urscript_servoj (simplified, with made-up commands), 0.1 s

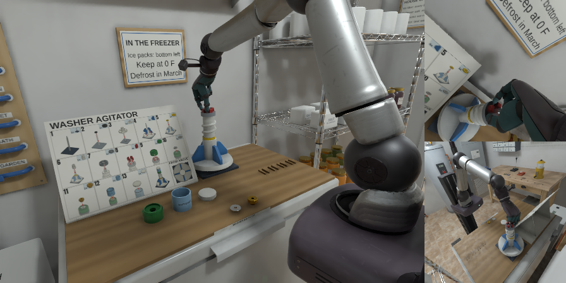R joints 0 27 -9 77 -8 42 7, 657 -85 262, -6 -13 -99, 98 -20 -4, 15, tips 16 26 124, 16 67 125, 7 45 64, -10 41 57, -22 41 51. Torso joints 682. Base. Camera -32 487 432, 71 -63 -33, -67 -74 -4
servoj([0.0000, 0.4701, -0.1493, 1.3515, -0.1444, 0.7262, 0.1153])
rq_move(214)
set_thumb([0.016, 0.026, 0.124])
set_index([0.016, 0.067, 0.125])
set_middle([0.007, 0.045, 0.064])
set_ring([-0.010, 0.041, 0.057])
set_little([-0.022, 0.041, 0.051])
set_torso([0.682])
set_base([0.000, 0.000, 0.0000])

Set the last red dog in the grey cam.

servoj([-0.0003, 0.4395, -0.1424, 1.2890, -0.1372, 0.8154, 0.0992])
rq_move(128)
set_thumb([0.016, 0.006, 0.124])
set_index([0.016, 0.092, 0.124])
set_middle([0.007, 0.044, 0.069])
set_ring([-0.010, 0.040, 0.062])
set_little([-0.022, 0.040, 0.056])
set_base([0.000, 0.000, 0.0001])
